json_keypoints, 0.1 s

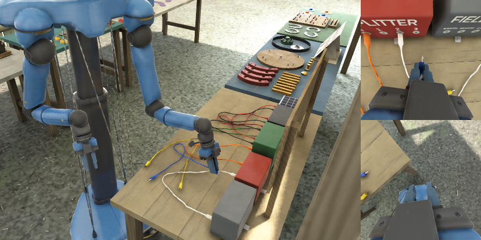R 309 -142 117, 40 0 -91, 0 -100 0, 30. L 557 354 87, 37 12 -92, 30 -95 0, 12. Base. Camera 1360 -331 1079, -70 43 -57, 50 87 4
{"right": {"points": [260.8, -141.5, 227.1, 309.4, -116.8, 117.3, 309.4, -166.7, 117.4]}, "left": {"points": [513.0, 339.8, 197.6, 562.0, 338.4, 86.9, 552.3, 369.2, 86.9]}, "base": [0.0, 0.0, 0.000]}

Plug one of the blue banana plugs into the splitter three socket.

{"right": {"points": [260.6, -141.5, 227.2, 309.2, -116.7, 117.4, 309.1, -166.7, 117.5]}, "left": {"points": [545.7, 360.2, 185.9, 592.6, 371.9, 75.6, 583.5, 390.1, 75.6]}, "base": [-0.1, 0.1, 0.000]}
